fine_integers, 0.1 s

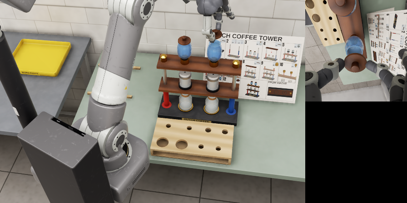R 663 -53 464, 6 -17 -98, 99 14 4, 43, tips 0 -36 175, 30 95 176, 0 30 177, -30 102 174. Base. Camera -469 -607 1451, 53 42 -74, 55 -83 -7
66268,-5278,46360,19601,22481,-1266,4282,0,-3577,17539,3034,9481,17638,0,3035,17729,-3034,10189,17403,0,0,0

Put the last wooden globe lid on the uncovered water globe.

66202,-5390,44934,19611,22489,-1361,2788,0,-2613,17320,3034,9574,17615,0,1742,17384,-3034,10837,16941,-23,0,0
